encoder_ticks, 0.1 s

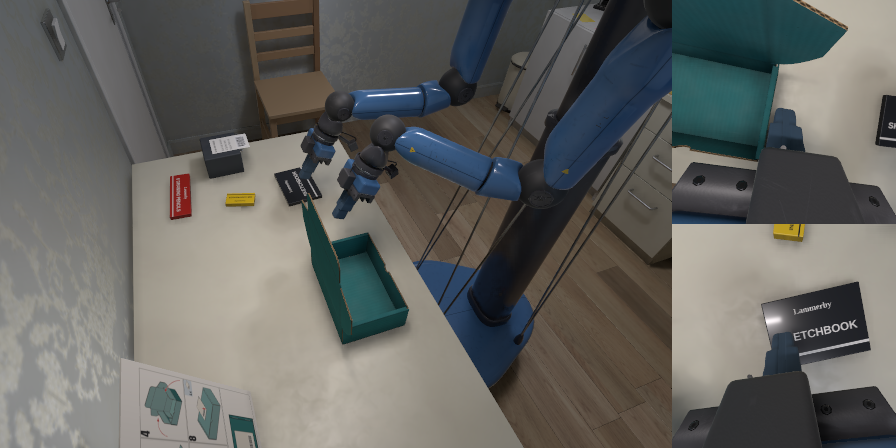R joints 0 0 95 0 -68 -6, 531 -218 87, 43 0 -90, 9 -99 5, 0. L joints -35 4 100 -19 -83 40, 492 10 145, 46 6 -88, 10 -99 -2, 0. Torso joints 801. Base. Camera 678 655 825, -18 -66 -73, -97 25 1
2050,2043,3125,2045,1269,1980,0,1646,2090,3182,1835,1108,2505,0,801,0,0,2048

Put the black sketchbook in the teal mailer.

2048,2043,3124,2043,1269,1983,0,1647,2089,3183,1836,1109,2504,0,801,3,-44,2048
